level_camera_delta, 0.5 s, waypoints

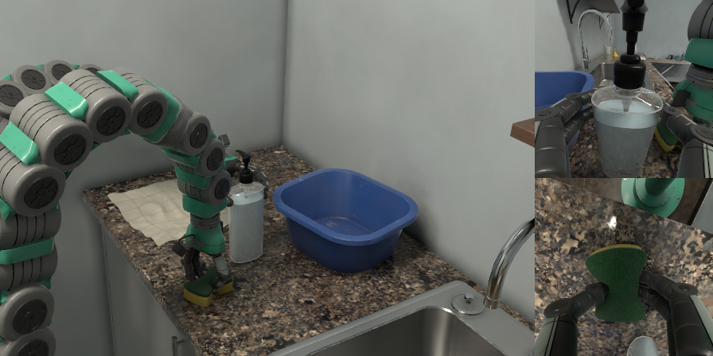R -105 884 1192, 0 100 -1, -77 1 64, 25, tips 0 -23 145, 12 19 146, -12 19 146. L -25 747 1331, 56 18 -81, -82 1 -57, 74, tips 0 49 146, 12 -42 146, -12 -42 146. Camera 1817, 1 47 88, 100 -3 0

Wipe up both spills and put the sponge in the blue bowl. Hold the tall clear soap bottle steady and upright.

R514500480501499501486t500511496i500491497m500492497 L500501500500500500485t500487499i500512499m500512499
